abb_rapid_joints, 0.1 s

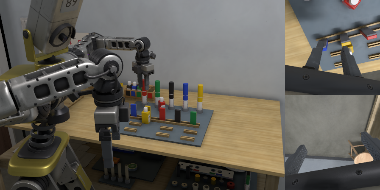R joints 9 110 12 120 118 -98 32, 301 -364 1127, 0 0 -100, 0 100 0, 110. L joints 75 90 -71 118 -88 94 71, 331 403 990, 0 1 -100, 68 -73 -1, 36. Torso joints 425. Base. Camera 423 -987 1524, -7 92 -38, 100 6 -4
T_ROB_R: MoveAbsJ [9.3,109.8,12.5,119.7,118.1,-98.3,32.4], vmax, fine, tool0;
T_ROB_R: g_MoveTo 110.0;
T_ROB_L: MoveAbsJ [74.7,90.2,-70.8,118.4,-88.4,93.7,71.3], vmax, fine, tool0;
T_ROB_L: g_MoveTo 35.9;
Set_torso [424.9];
Set_base [0.0,0.0,0.0];

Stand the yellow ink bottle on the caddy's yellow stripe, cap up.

T_ROB_R: MoveAbsJ [9.2,109.8,12.5,119.7,118.2,-98.3,32.4], vmax, fine, tool0;
T_ROB_L: MoveAbsJ [72.9,84.0,-71.2,122.5,-90.6,92.4,87.2], vmax, fine, tool0;
Set_base [-0.2,0.0,0.0];
